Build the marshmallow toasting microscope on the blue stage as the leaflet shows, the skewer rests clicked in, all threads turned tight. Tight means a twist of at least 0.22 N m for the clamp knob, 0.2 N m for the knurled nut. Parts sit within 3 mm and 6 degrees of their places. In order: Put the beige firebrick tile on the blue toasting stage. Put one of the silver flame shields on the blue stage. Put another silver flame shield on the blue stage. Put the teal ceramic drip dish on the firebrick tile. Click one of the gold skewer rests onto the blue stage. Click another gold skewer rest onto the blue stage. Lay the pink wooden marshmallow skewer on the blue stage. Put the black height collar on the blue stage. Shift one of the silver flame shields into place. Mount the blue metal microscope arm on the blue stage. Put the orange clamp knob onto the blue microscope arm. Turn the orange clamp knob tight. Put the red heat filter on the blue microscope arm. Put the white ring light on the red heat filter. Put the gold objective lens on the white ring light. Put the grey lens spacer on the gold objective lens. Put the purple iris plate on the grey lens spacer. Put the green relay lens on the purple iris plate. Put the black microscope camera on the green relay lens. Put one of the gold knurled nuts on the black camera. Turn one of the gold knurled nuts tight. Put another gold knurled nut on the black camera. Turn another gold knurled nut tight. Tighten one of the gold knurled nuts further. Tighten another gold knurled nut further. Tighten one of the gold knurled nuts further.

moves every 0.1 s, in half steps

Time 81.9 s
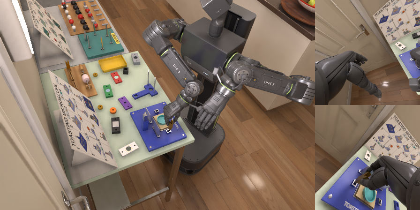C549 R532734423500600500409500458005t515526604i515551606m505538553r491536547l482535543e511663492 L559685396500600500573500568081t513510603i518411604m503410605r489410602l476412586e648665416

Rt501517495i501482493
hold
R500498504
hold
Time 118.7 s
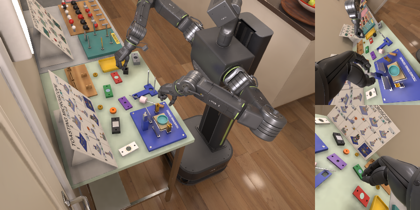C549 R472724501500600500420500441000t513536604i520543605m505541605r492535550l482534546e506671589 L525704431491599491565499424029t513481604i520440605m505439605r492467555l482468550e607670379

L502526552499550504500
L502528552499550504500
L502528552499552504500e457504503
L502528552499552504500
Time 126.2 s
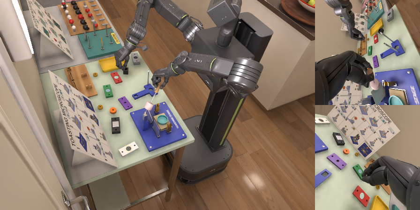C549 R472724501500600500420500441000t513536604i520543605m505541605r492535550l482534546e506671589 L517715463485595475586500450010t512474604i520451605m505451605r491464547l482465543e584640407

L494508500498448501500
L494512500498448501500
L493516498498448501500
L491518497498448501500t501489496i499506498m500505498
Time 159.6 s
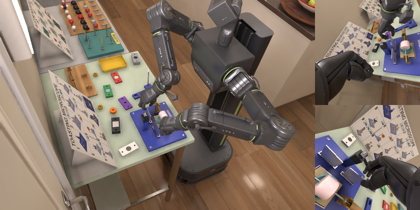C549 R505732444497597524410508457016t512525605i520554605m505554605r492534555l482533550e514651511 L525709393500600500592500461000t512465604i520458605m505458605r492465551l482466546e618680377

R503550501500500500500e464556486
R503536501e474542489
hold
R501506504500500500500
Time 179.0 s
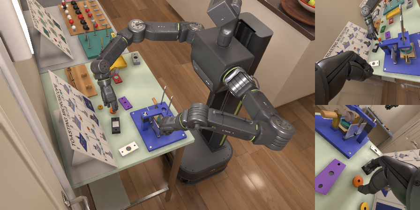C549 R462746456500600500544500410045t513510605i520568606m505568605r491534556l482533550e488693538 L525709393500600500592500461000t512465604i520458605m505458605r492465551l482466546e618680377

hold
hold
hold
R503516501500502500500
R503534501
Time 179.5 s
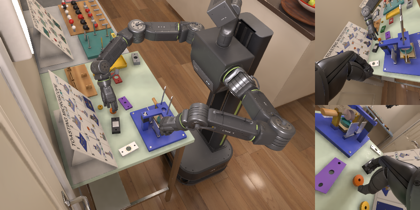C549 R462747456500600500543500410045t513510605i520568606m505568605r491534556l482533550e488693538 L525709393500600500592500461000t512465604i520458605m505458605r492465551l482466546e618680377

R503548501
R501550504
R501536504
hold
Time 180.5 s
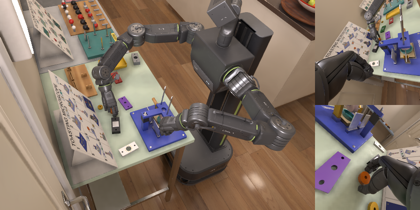C549 R462755456500600500543500410043t513511605i520567606m505567605r491534556l482533550e488698538 L525709393500600500592500461000t512465604i520458605m505458605r492465551l482466546e618680377

Rt500505500i500495500m500495500
Rt500505500i500494500m500495500
Rt500504500i500494500m500495500
Rt500505500i500494500m500495500
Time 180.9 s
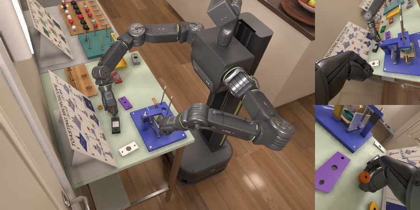C549 R462755456500600500543500410030t513517605i520560606m505560606r491534556l482533550e488698538 L525709393500600500592500461000t512465604i520458605m505458605r492465551l482466546e618680377

Rt500500499i500499500m500494500
Rt500507499i500496499m500497499
Rt501515497i499493498m500495498r500500498l501500498
Rt502522495i499491498m499493497
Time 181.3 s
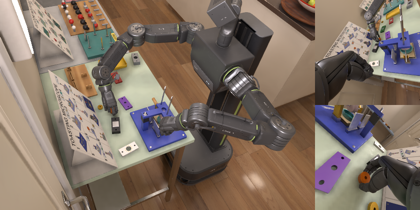C549 R462755456500600500543500410028t512517605i520558606m506558606r491534555l482533549e488698538 L525709393500600500592500461000t512465604i520458605m505458605r492465551l482466546e618680377

R501486502t502520495i499491498m499492497r500500497
R503462501i499489497m500491496l501500498
R515436493500496500500t502519495m500490496r500500498e500466494
R536418480500488500500r500500498l500500498e504452486
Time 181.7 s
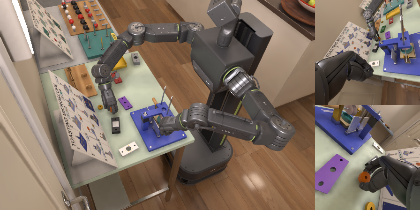C549 R462751456500600500543500410027t513518605i521557606m505558605r492533552l483533547e488696538 L525709393500600500592500461000t512465604i520458605m505458605r492465551l482466546e618680377

R560410464500480500500 Le496494501
R576410453500472500500r500500498l500500498
R584412447500470500500
R588416445499468498500m500491497r500500498l500501498
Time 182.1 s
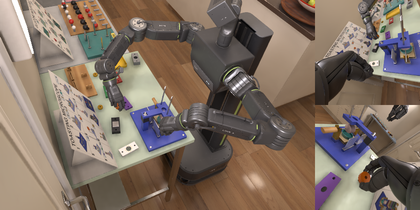C549 R472737449499600500554501416027t513518605i521557606m505558605r492533550l482533545e489687534 L525709393500600500592500461000t512465604i520458605m505458605r492465551l482466546e618679377

R590416445499468498500
R590416445499468498500
R590414445500468500500r500501499l500501499
R590416445500468500500e532464427
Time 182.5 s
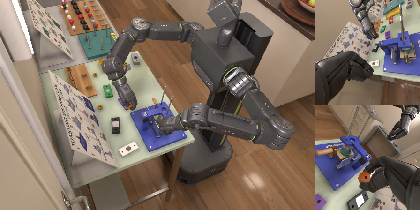C549 R486724440500600500568500427027t513518605i521557606m506558605r492533549l482534543e492682525 L525709393500600500592500461000t512465604i520458605m505458605r492465551l482466546e618679377

R590422445500468500500e537466424
R588434445500468500500e543468422
R572464457500474500500r500501499
R548506472
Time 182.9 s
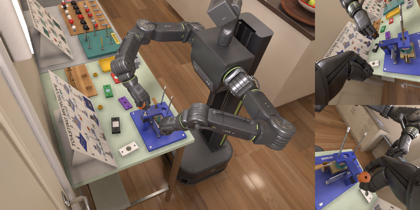C549 R500713430500600501580501440027t513518605i521557606m506558605r492534548l482535543e498677513 L525709393500600500592500461000t512465604i520458605m505458605r492465551l482466546e618679377

R524530488
R508530500
Rr499501500
hold
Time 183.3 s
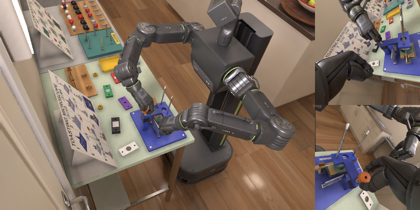C549 R502717429500600501581501442027t513518605i521557606m506558605r492535547l482535543e498679512 L525709393500600500592500461000t512465604i520458605m505458605r492465551l482466546e618679377

hold
hold
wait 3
R501498504500498500500
hold
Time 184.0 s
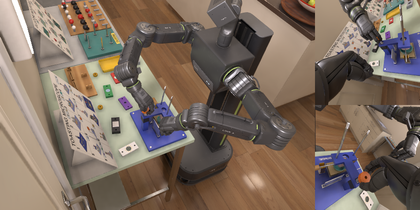C549 R502717429500600501582501442027t513518605i521557606m506558605r491536547l482535543e498679512 L525709393500600500592500461000t512465604i520458605m505458605r492465551l482466546e618679377

R501498504
Rt503520495i498489497
R501498504
hold
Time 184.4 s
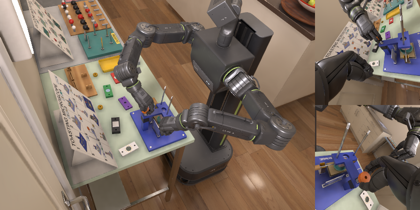C549 R502717429500600501582501443027t513518605i521557606m506558605r491536547l482535543e498679512 L525709393500600500592500461000t512465604i520458605m505458605r492465551l482466546e618679377

hold
R501506504
R504516505
R504520505
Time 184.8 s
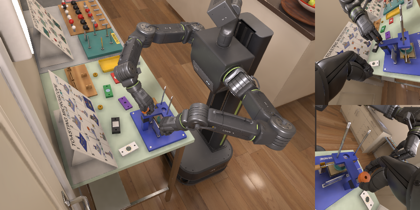C549 R502718429500600501582501443027t513518605i521557606m506558605r491536547l482535543e498680512 L525709393500600500592500461000t512465604i520458605m505458605r492465551l482466546e618679377

R502520506
R501518504
R501516504
R501512504
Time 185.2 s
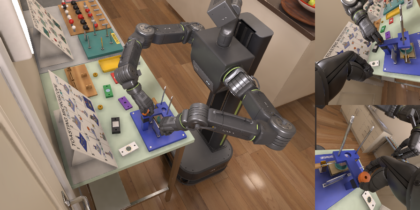C549 R503721429500600501582500443027t513518605i521557606m506558605r491536547l482535543e497681512 L525709393500600500592500461000t512465604i520458605m505458605r492465551l482466546e618679377

hold
hold
hold
R501498504
R499496504498508501500
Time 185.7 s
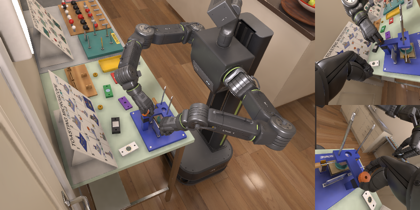C549 R503722429500600501582500443027t513519605i521557606m506558605r491536547l482535543e497682512 L525709393500600500592500461000t512465604i520458605m505458605r492465551l482466546e618679377

R499496504498546501500e487476540
R499496504498588501500
R500496506498620501500e495414577
R502496506497636499500
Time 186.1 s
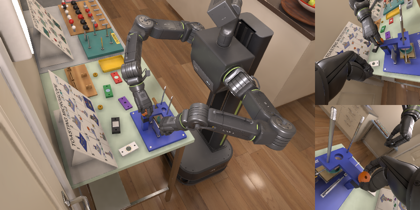C549 R503722429498600501549502413027t513519605i521558606m506558605r491536547l482535543e495675520 L525709393500600500592500461000t512465604i520458605m505458605r492465551l482466546e618679377

R502498506497638499500
R502498506497638499500e591346495
R502498506497638499500e609362466
R502496506496640499500e604398451
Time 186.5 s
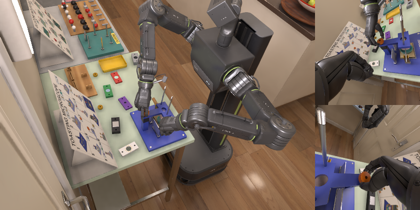C549 R503722429500600502475502403026t512519605i521557606m506559605r491536547l482535543e506653522 L525709393500600500592500461000t512465604i520458605m505458605r492465551l482466546e618679377

R500498506496642501500e576446443
R500496506497644503500e544492438
R499496504497646505500e515532428
R501496504497642505500e499560423
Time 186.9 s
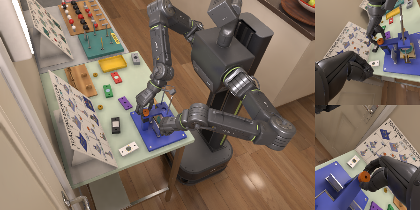C549 R502722429501600501415501448027t513519605i521558606m506559605r491536547l482535543e515648514 L525709393500600500592500461000t512465604i520458605m505458605r492465551l482466546e618679377

R501496504499606504500e493558437
R503496503499564503500
hold
hold
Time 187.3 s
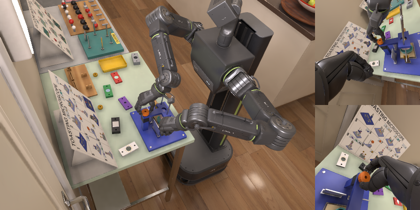C549 R502722429500600500402500482026t513519605i521558606m506559606r491536547l482535543e514655506 L525709393500600500592500461000t512465604i520458605m505458605r492465551l482466546e618679377

hold
hold
R501498504t502515496i498490497m499492497
R501498504500492500500t501506499i499496499m500497499e483516505
R501498504500456500500t500499500i500501500m500501500e450536534
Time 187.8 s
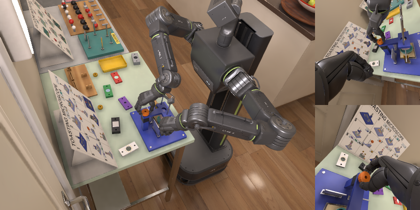C549 R503722429500600500402500482027t513519605i521558606m506559606r491536547l482535543e514655506 L525709393500600500592500461000t512465604i520458605m505458605r492465551l482466546e618679377

R501498504500416500500t500499500i500501500
R501498504500386500500t500498500i500501500m500502500
R501498504498372501500t500498500i500502500m500502500
R501498504498366501500t500496500i500505500m500505500r500500501l500500501
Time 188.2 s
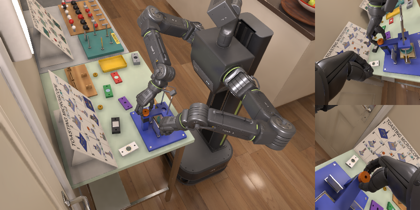C549 R503722429500600501423501436032t514517605i521561606m506562606r491536547l482535543e503661517 L525709393500600500592500461000t512465604i520458605m505458605r492465551l482466546e618679377

R501498504498364501500t499495500i500506500m500505500l500499503
R499498503497364499500t499497500i499504500m500503500r500498505l501498503
R499498503497364499500r500499503l500499503
R496498501496364499500i499500499
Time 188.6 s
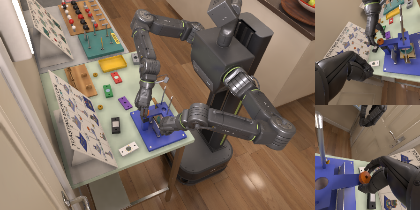C549 R503722430500600502486502401041t513513605i520566606m506566606r491534551l482533546e494673526 L525709393500600500592500461000t512465604i520458605m505458605r492465551l482466546e618679377

R499498503496364499500r500500502l500500501e483598474
R501500502497362497500l501500501e502578447
R503500501497368497500l501500501e520542429
R504498501497402497500r500500502l501500501
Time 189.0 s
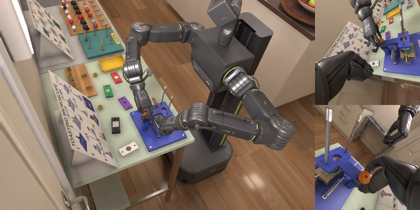C549 R502722430499600502556502417041t513512605i520566605m506566606r491534553l482533547e493686520 L525709393500600500592500461000t512465604i520458605m505458605r492465551l482466546e618679377

Rl500500501
R503496503497476499500r500500502l500500501
Rl500500501
Rl500500501
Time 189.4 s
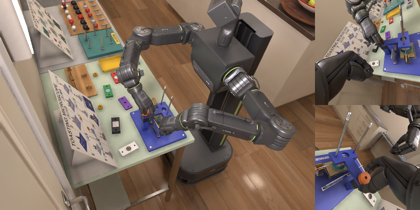C549 R503722429500600500575500434041t513512605i520566605m506566606r491534555l482533549e495687516 L525709393500600500592500461000t512465604i520458605m505458605r492465551l482466546e618679377

hold
Rt500504499i500498500m500496499l501500501
Rt500506499i500496500m500494499
R501500502500502500500t500505500i500496501
Rt500504500i500496500m500495500
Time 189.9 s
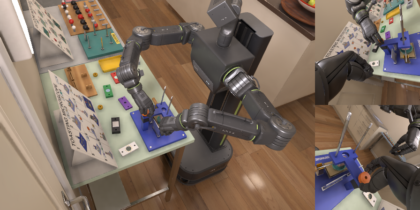C549 R503722429500600500575500434032t513517604i520563605m506561605r491534555l482533550e495687515 L525709393500600500592500461000t512465604i520458605m505458605r492465551l482466546e618679377

R501500504500504500500t500498500i500495500m500496500
Ri500495500m499500500
R501498504500510500500i500495500
R499498504501542502500t500504500i500499500m500498500e491478530
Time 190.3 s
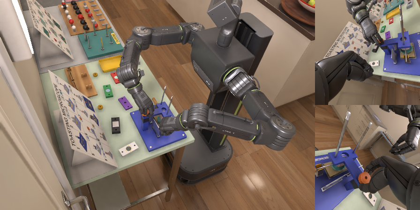C549 R503722429500600500574500432032t513515604i520559606m505560605r491534555l482533550e495687516 L525709393500600500592500461000t512465604i520458605m505458605r492465551l482466546e618679377

R499498504501582502500t500511499i500496499m500494499r500500498l500500499
R499498504500612500500t501518496i499493498m500491497l500500498e493426565
R501498504497628499500t501517496i499491498m500490497r500500498
R501498504496634499500t501515496r500500498l501500498
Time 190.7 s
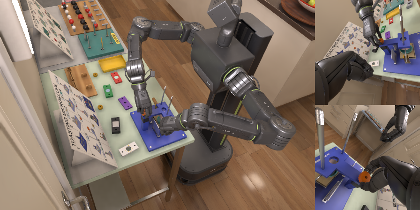C549 R503722429499600502531502405027t513520604i520559605m506560605r491534553l482533548e494677524 L525709393500600500592500461000t512465604i520458605m505458605r492465551l482466546e618679377

R501498504496634499500r500500498l501500498
R501498504496634499500r500500498
R501498504497636499500t502515496r500500498l500500498
R499498504498636501500e575426433
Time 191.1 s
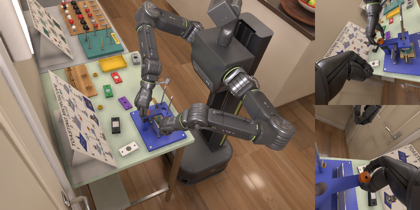C549 R503722429501600501460501408027t512520604i520558605m506560605r492534551l482533546e503658523 L525709393500600500592500461000t512465604i520458605m505458605r492465551l482466546e618679377

R499498504499638503500m499490496r500500498l500500498e569458420
R501498504497638505500e545502415
R501498504499630504500r500501498l500501498e522540418
R501496504499596504500e508548437
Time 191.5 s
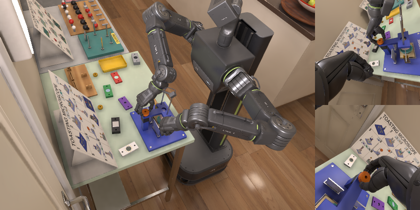C549 R503722429501600500409501459027t513519604i520558605m505559605r492534549l482534544e511655511 L525709393500600500592500461000t512465604i520458605m505458605r492465551l482466546e618679377

hold
R502496506501524502500r500501499l500501499
hold
hold
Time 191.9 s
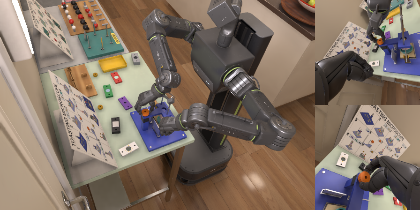C549 R502722429500600500402500482027t514519604i520558606m505559605r492535548l482535543e511659507 L525709393500600500592500461000t512465604i520458605m505458605r492465551l482466546e618679377

hold
Rt500512497i499494498m500493498
R501498504500492500500t500504499i500498499m500498499e489512504
R501498504500458500500t500499500i500501500m500501500e467518529
R501498504500418500500t500499500i500501500m500501500
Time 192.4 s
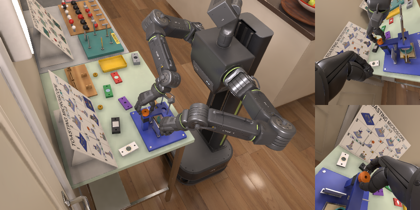C549 R503722429500600500403500477029t514518604i521559605m506560605r492536548l482535542e509660508 L525709393500600500592500461000t512465604i520458605m505458605r492465551l482466546e618679377

R501498504500386500500t500498500i500501500m500502500e439524580
R501498504498370501500t499498500i500502500m500502500
R503498503498364501500t499495500i500506500m500505500r500500501l500500501
R503498503497362499500t499497500i499505500r500499504l500499503
